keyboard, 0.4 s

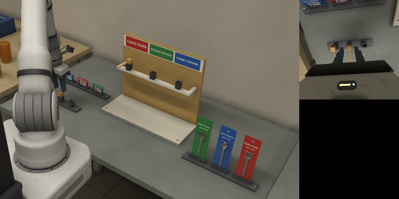R -333 852 1360, 7 99 12, 82 1 -57, 34. Camera 933, 3 55 83, 100 -5 0

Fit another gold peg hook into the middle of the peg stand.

> f23
